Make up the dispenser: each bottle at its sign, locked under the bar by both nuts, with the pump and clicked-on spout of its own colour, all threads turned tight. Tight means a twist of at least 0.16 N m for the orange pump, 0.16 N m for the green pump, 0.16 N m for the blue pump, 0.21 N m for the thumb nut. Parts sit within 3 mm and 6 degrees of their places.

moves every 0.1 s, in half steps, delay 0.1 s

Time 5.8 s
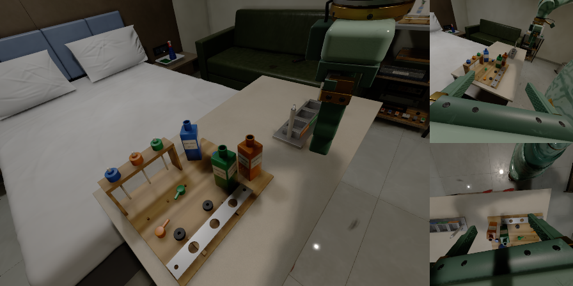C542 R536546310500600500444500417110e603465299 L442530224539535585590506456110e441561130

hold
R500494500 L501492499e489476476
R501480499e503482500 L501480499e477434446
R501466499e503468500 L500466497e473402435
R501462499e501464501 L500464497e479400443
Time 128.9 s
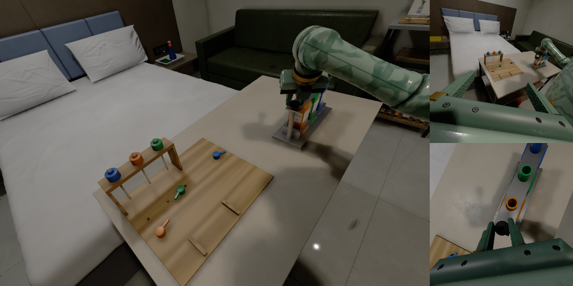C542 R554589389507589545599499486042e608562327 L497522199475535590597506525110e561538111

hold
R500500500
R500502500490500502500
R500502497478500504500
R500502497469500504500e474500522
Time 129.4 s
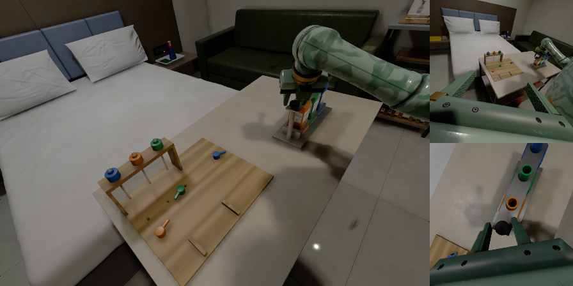C542 R554589389506590542599499486042e608562328 L497522199475535590597506525110e561538111

R501504496465500503500
R500502494463500504500e498474544
R498500493466500504500e515456552
R500500494469500504500
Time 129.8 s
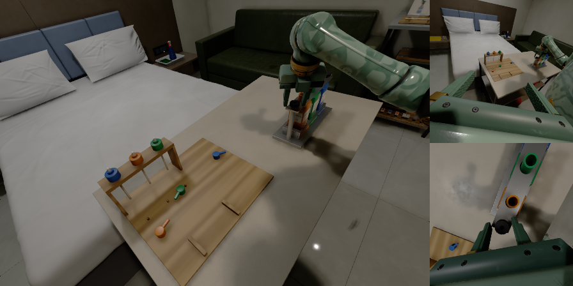C542 R554590388503599517599499486042e606557337 L497523199475535590597506525110e561538111

R500500494470492503500
R500498497480458501500e510470528
R500498500493420499500
R500500500500400500500e503496503
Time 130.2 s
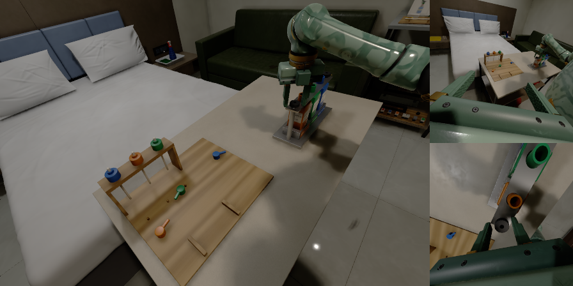C542 R554590387501600500600499499042e607552342 L497522199475535590597506525110e561538111

R500500500500394500500
R500498500500394500500
R500498500500394500500e504496501
R500500500500396500500
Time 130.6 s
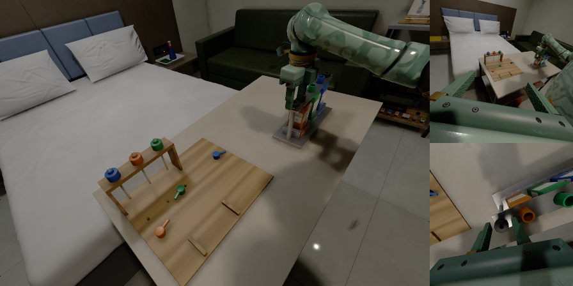C542 R554590387501600500574499567042e607552342 L497522199475535590597506525110e561538111

R503500500500402500500
R500500500500438500500
R500500500500476500500
hold
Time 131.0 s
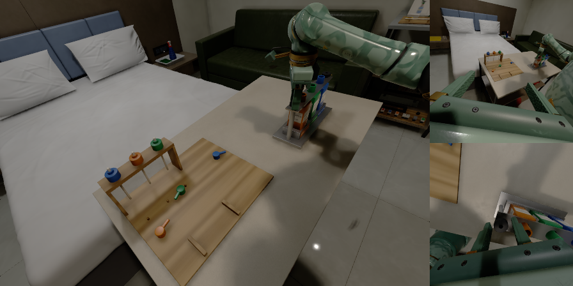C542 R554590387501600500520500598042e607552342 L497522199475535590597506525110e561538111

hold
R501500499
R500502497500500500460
R499502499500500500460
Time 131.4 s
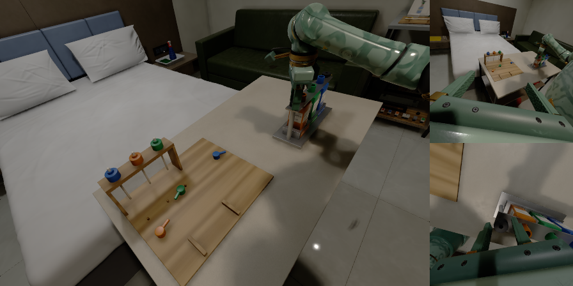C542 R554590387500600500518500598037e607553341 L497522199475535590597506525110e561538111

R500502500500500500463
hold
R500502500500508500500
R500502500500546500500e503496503
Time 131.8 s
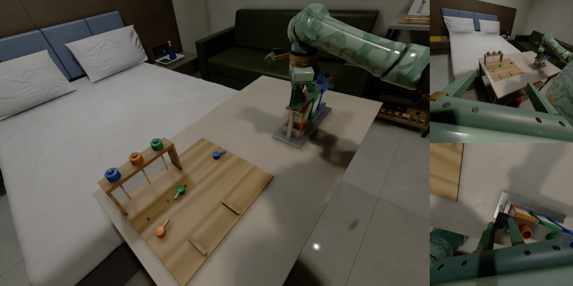C542 R554590387501600500520500598028e607553342 L497522199475535590597506525110e561538111

R500502500500588500500
R500502500500612500500e513484509
R500502500500616500500
R499502499500616500500e512482508
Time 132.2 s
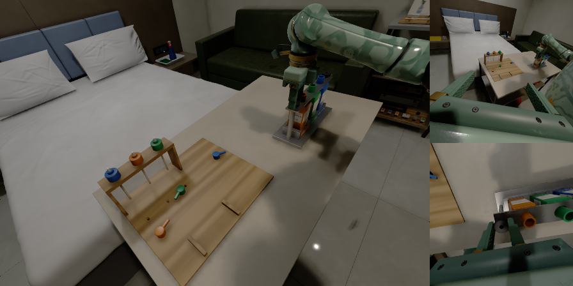C542 R554590387501600500572499569028e609550343 L497522199475535590597506525110e561538111

R499502499500616500500
R499502499501618501500e510484507
R499502499501618501500
R499502499500616500500e509486508
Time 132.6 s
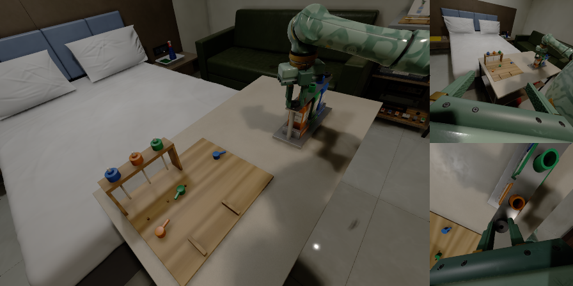C542 R554590387501600500600499492028e611546345 L497522199475535590597506525110e561538111

R499502499499616501500
R497502497499616501500
R497502497499616501500e507484507
R496502499499616501500
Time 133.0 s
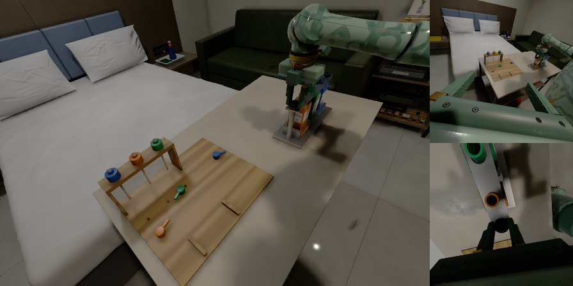C542 R554590387501600500552499415028e614541348 L497522199475535590597506525110e561538111

R496502499500616500500e505486507
R496502499501616501500
R496502499501616501500e503492503
R497502500501616501500e498508496
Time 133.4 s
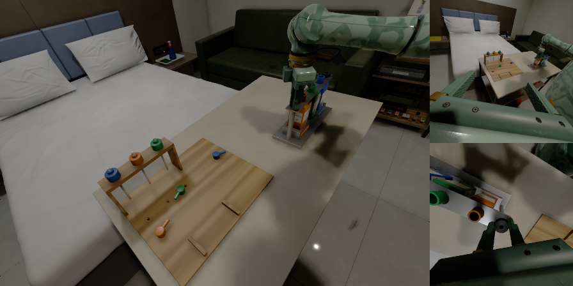C542 R554590387501600500482500402028e614538349 L497522199475535590597506525110e561538111

R497502500501616501500e498508496
R497502500501616501500
R497502500501616501500e500504497
R497502500501616501500e497512494
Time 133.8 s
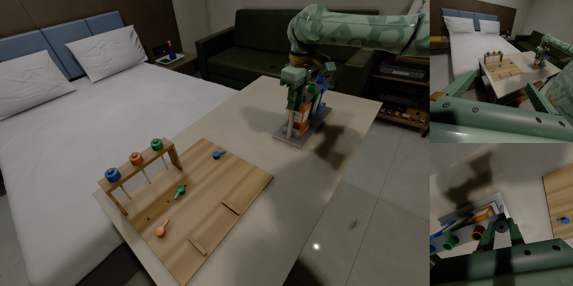C542 R554590387501600500410501457028e615538349 L497522199475535590597506525110e561538111

R497502500501616501500e500504497
R497502500501616501500e501496501
R497502500501612501500e496510496
R497502500500592500500
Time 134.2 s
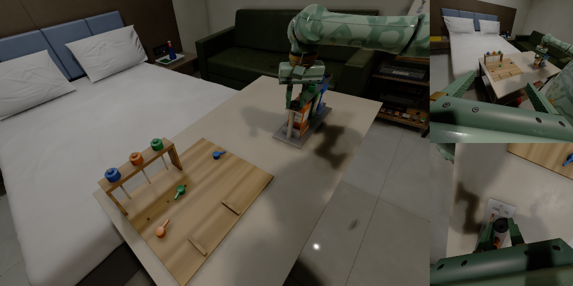C542 R554590387501600500407501537028e614539349 L497522199475535590597506525110e561538111

R497502500500566500511e499504499
R497502500501536501500
hold
R501498499500502500500
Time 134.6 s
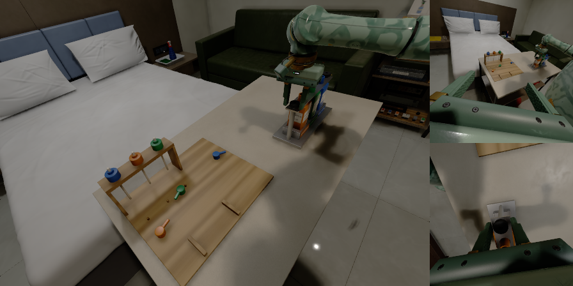C542 R553591387501600500423500564039e614539349 L497522199475535590597506525110e561538111

R503498500500492500500
R501500501500454500500
R500500500500414500500e494514495
R500500500500394500500
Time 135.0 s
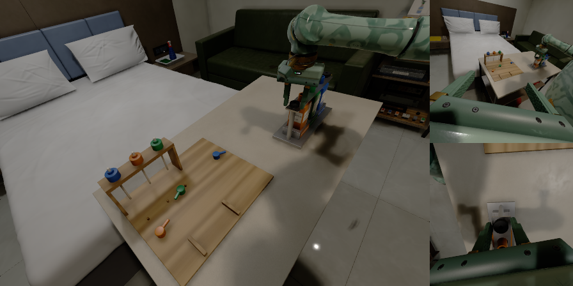C542 R554591387501600500407500537039e614540348 L497522199475535590597506525110e561538111

R500500500500390500500e491518492
R500498500500390500500e490520491
R500498500500390500500
R500500500501388499500e490516493
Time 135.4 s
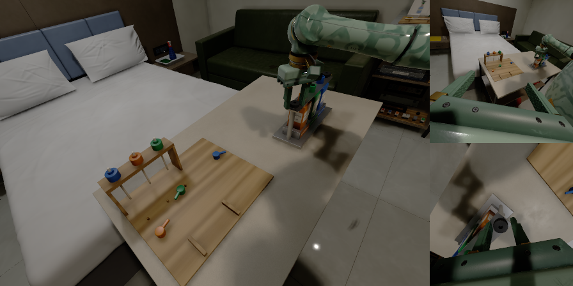C542 R554590387500600500405500469039e613543346 L497522199475535590597506525110e561538111

R500500500500388497500e488518492
R500500500499390499500
R501500501500390500500e490518491
R501500501500390500500
